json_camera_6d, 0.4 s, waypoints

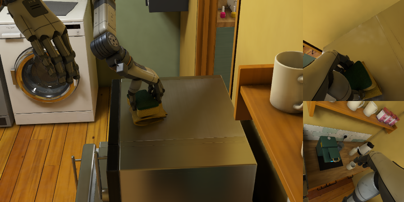R -192 -70 837, 2 85 52, 74 34 -58, 96, tips 15 -12 123, 21 106 124, 4 106 125, -13 107 122, -28 104 102. L -14 8 1231, 3 85 52, -95 19 -25, 47, tips 16 -11 124, 21 -74 126, 4 -73 125, -13 -70 122, -28 -70 109. Camera 700, -2 -85 -52
{"right": {"position": [-0.192, -0.070, 0.837], "rotation": [0.672, -0.396, 0.625, 0.740, 0.339, -0.581], "gripper": 0.096, "thumb": [0.015, -0.012, 0.123], "index": [0.021, 0.106, 0.124], "middle": [0.004, 0.106, 0.125], "ring": [-0.013, 0.107, 0.122], "little": [-0.028, 0.104, 0.102]}, "left": {"position": [-0.014, 0.008, 1.231], "rotation": [0.312, 0.485, -0.817, -0.950, 0.185, -0.253], "gripper": 0.047, "thumb": [0.016, -0.011, 0.124], "index": [0.021, -0.074, 0.126], "middle": [0.004, -0.073, 0.125], "ring": [-0.013, -0.070, 0.122], "little": [-0.028, -0.070, 0.109]}}

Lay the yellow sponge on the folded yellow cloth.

{"right": {"position": [-0.192, -0.070, 0.837], "rotation": [0.672, -0.396, 0.625, 0.740, 0.339, -0.581], "gripper": 0.096, "thumb": [0.015, -0.012, 0.123], "index": [0.021, 0.106, 0.124], "middle": [0.004, 0.106, 0.125], "ring": [-0.013, 0.107, 0.122], "little": [-0.028, 0.104, 0.102]}, "left": {"position": [-0.015, -0.004, 1.223], "rotation": [0.322, 0.482, -0.815, -0.947, 0.189, -0.262], "gripper": 0.032, "thumb": [0.016, -0.019, 0.124], "index": [0.021, -0.071, 0.125], "middle": [0.004, -0.072, 0.125], "ring": [-0.013, -0.067, 0.121], "little": [-0.028, -0.070, 0.109]}}
